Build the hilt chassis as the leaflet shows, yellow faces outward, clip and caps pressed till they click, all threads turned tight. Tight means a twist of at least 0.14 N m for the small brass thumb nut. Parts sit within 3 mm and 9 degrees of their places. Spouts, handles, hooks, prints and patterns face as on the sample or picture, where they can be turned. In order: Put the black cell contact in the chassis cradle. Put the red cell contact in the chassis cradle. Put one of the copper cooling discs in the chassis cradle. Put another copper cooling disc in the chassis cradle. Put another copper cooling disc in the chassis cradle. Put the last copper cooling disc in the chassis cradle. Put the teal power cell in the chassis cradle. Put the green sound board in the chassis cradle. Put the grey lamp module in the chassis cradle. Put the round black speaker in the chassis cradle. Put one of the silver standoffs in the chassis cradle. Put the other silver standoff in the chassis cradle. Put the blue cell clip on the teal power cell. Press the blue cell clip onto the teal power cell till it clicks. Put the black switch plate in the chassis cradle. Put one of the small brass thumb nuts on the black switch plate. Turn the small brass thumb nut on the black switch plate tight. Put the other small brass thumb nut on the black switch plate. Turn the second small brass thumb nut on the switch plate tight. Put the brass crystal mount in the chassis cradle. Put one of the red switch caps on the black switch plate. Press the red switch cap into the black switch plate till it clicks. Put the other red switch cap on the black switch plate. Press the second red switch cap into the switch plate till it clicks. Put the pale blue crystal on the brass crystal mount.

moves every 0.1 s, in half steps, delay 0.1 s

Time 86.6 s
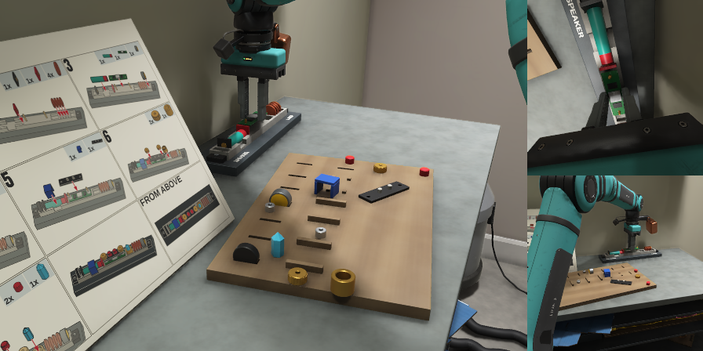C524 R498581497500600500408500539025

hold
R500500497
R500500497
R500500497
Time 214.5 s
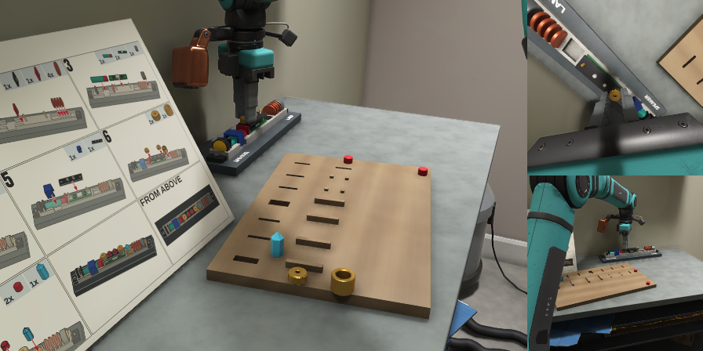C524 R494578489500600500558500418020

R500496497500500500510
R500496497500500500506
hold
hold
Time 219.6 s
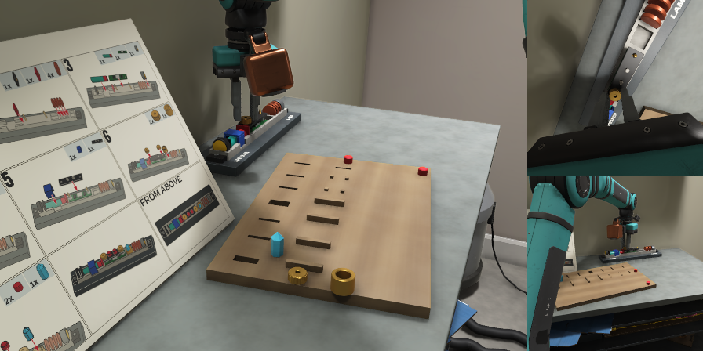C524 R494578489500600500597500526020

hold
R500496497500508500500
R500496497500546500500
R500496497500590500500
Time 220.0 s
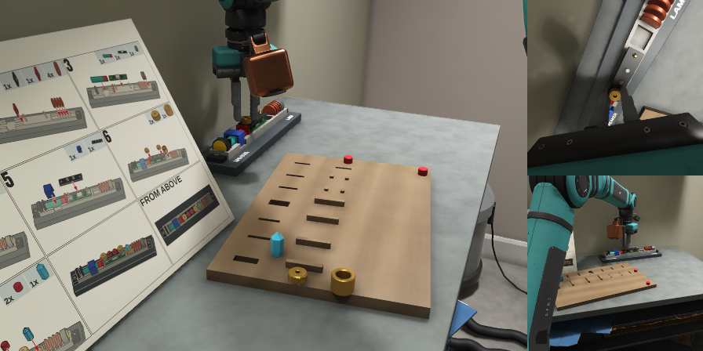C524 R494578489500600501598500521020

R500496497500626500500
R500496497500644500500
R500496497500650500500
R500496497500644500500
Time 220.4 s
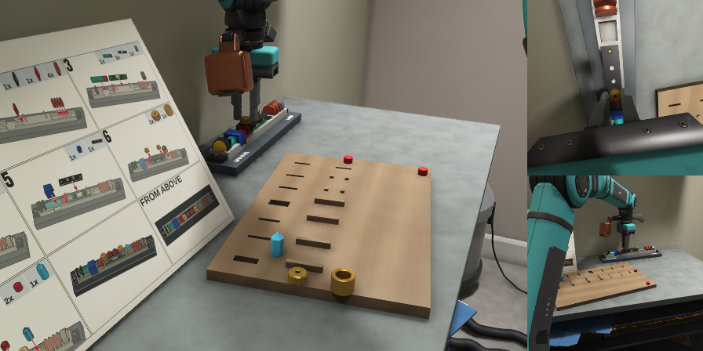C524 R495578489500600500589500454020

R500496497500608500500
R500496497500564500500
hold
hold
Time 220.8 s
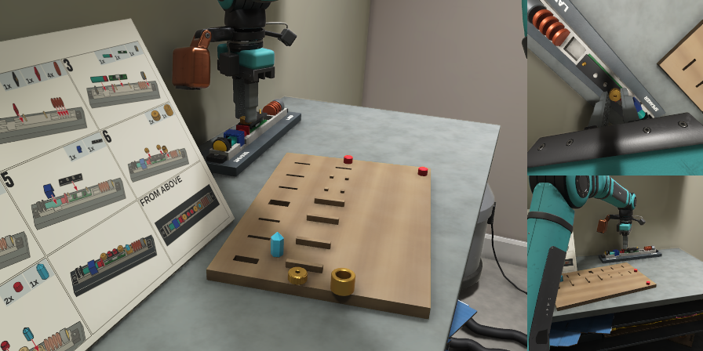C524 R495578489501600500559500419020

hold
hold
R499496498500500500510
R499496498500500500506
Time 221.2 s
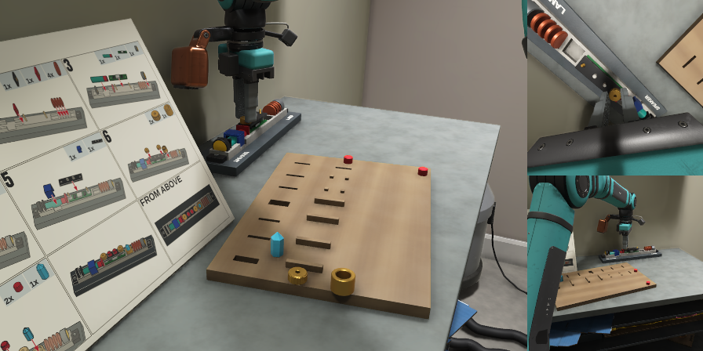C524 R495578489501600500558500418028

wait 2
R500496497
hold
R500496497500494500500
R500496497500456500500
R500498497500412500500
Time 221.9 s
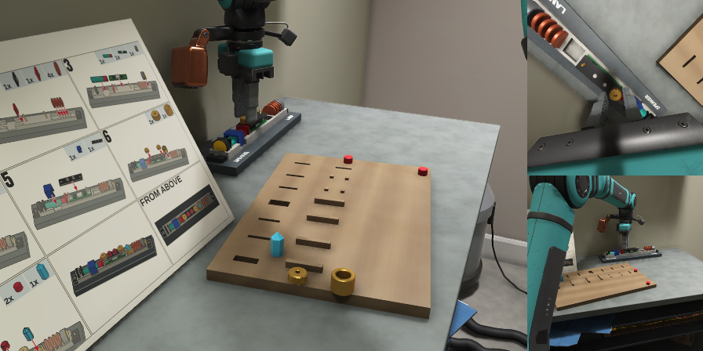C524 R494578489501600500559500419026

R500498497500374500500
R500498497500356500500
R500496497500348500500
R500496497500354500500
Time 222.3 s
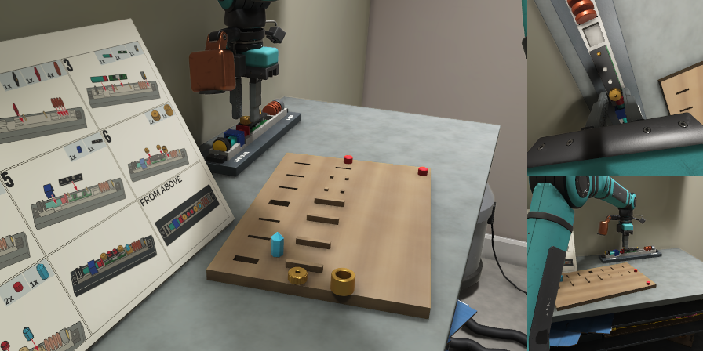C524 R494578489500600500595500468026

R500496497500392500500
R500496497500436500500
hold
R499496498500490500491
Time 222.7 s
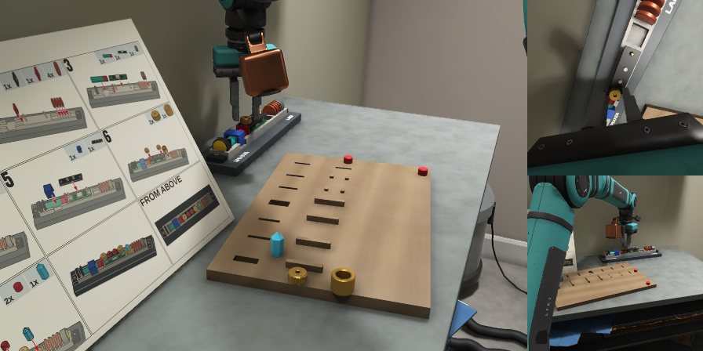C524 R494578489500600500597500524026

hold
hold
hold
R500498497500508500500
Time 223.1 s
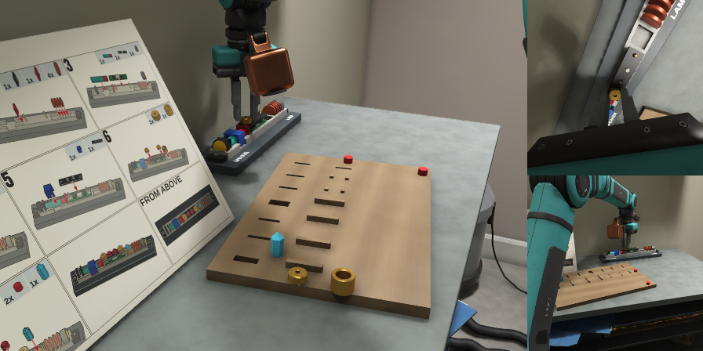C524 R494578489500600500597500526020

R500498497500546500496
R500498497500590500500
R500498497500626500500
R500498497500644500500
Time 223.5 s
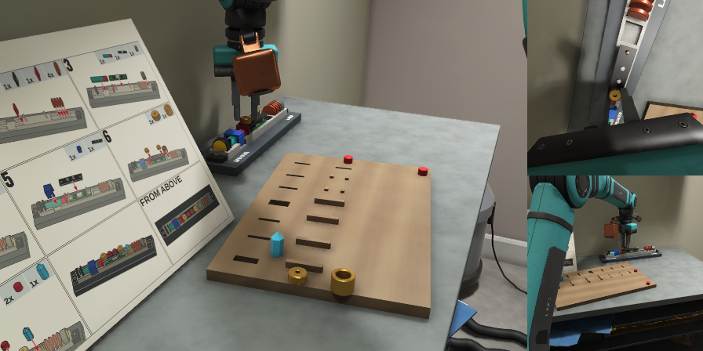C524 R494578489500600500600500491020

R500498497500650500500
R500498497500646500500
R500498497500608500500
R500498497500564500500
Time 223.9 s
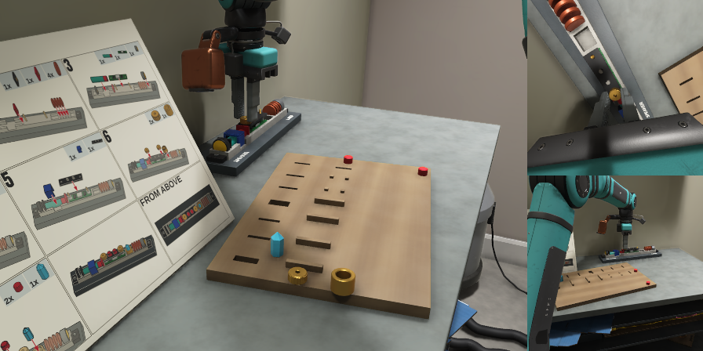C524 R494578489500600500567500426020

hold
hold
hold
hold
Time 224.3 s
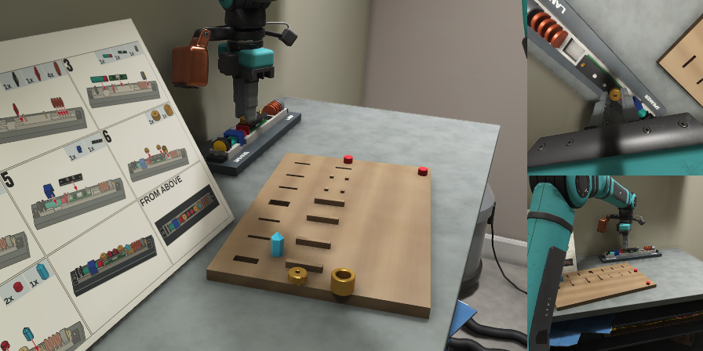C524 R494578489500600500558500418020

R500498497500500500510
R500498497500500500506
hold
hold
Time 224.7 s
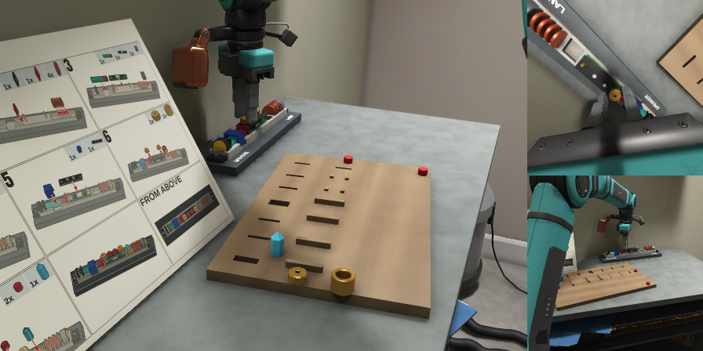C524 R494578489500600500558500418026

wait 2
R499496498500494500500
R499496498500456500500
R500496497500412500500
R500496497500374500500
R500496497500356500500
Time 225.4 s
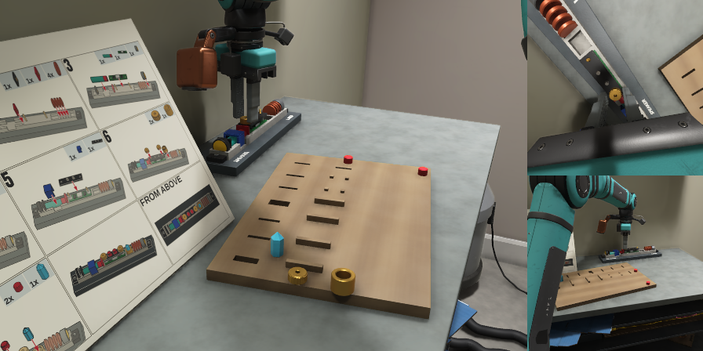C524 R494578489500600500582500442026

R500496497500350500500
R500496497500354500500
R500498497502392499500
R500496497502434499500
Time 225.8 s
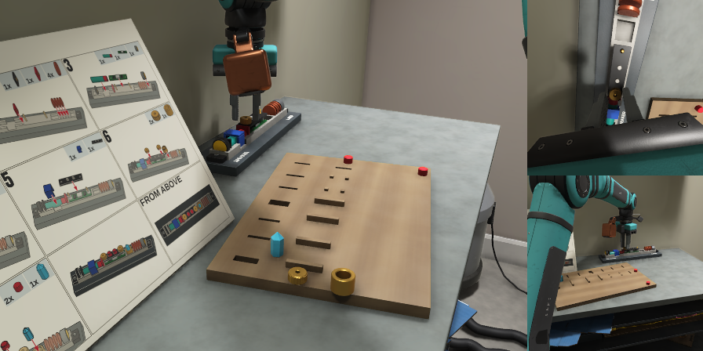C524 R494578489500600500599500514026

hold
R499496498500490500490
hold
hold
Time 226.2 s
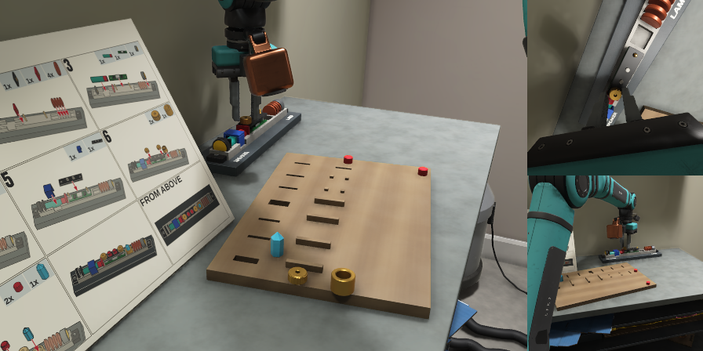C524 R495578489500600500597500526020

hold
R499498498500508500500
R499498498500546500500
R499498498500590500500
R499498498501628502500
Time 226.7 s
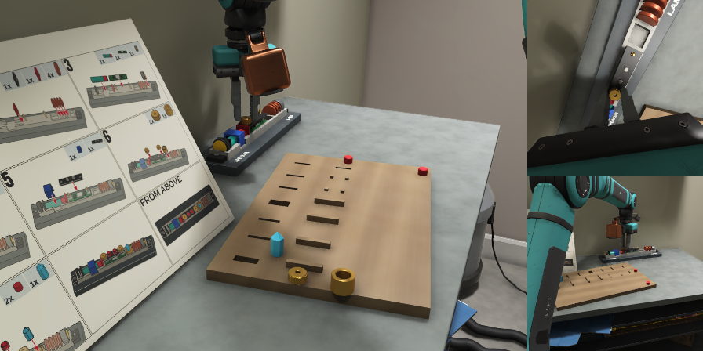C524 R495578489500600500600500510020

R499498498501646502500
R499498498501652502500
R499498498500646500500
R499498498500608500500
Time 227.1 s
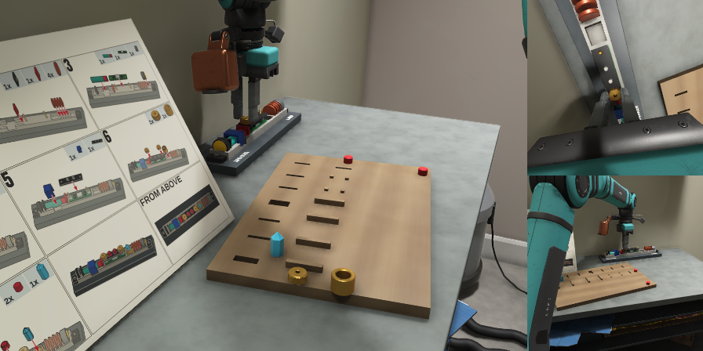C524 R494578489500600500578500437020

R500498497500564500500
hold
hold
hold
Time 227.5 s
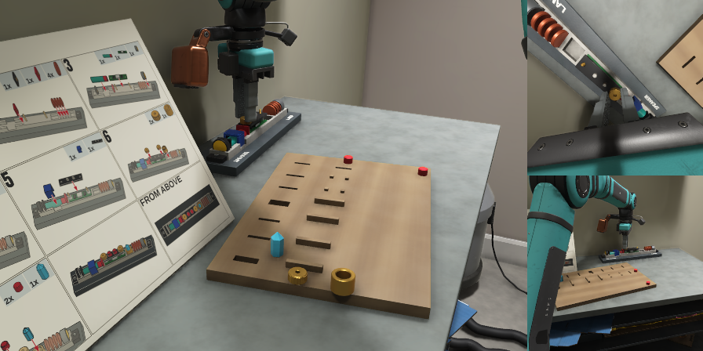C524 R494578489500600500558500418020

hold
R500498497500500500510
R500498497500500500506
hold
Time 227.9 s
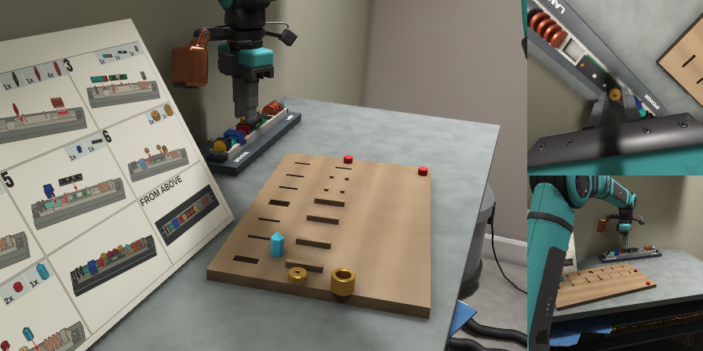C524 R494578489500600500558500418026

hold
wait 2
R499496498501492502500
R499496498501456502500
R500496497500412500500
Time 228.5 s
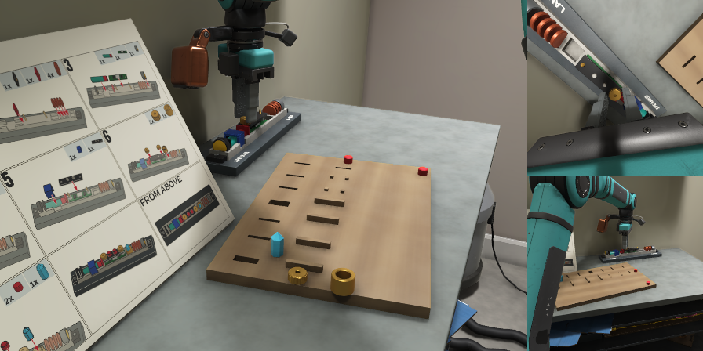C524 R494578489500600500561500421026

R500496497502374499500
R500496497502356499500
R500496497500350500500
R500496497500354500500
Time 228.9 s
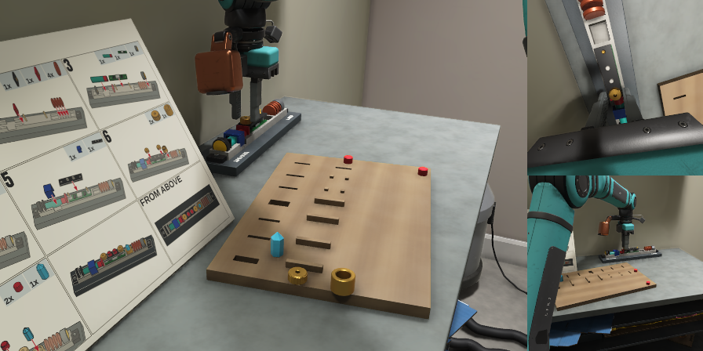C524 R494578489500600500598500478026

R502498499500392500500
R499498498500436500500
hold
R499496498502490499491
